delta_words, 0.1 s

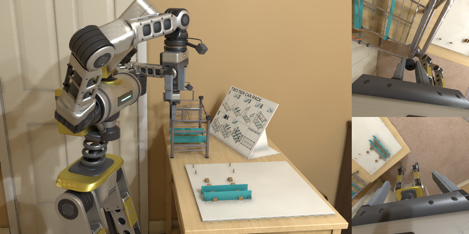R 3 266 1076, 0 100 0, -31 0 -95, 110. L -7 529 1645, 0 100 0, 19 0 -98, 25. Base. Camera 742, 0 31 95, 100 -1 0

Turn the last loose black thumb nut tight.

R right 0 L left 1 away 1 cw 30 close 25 B500500500
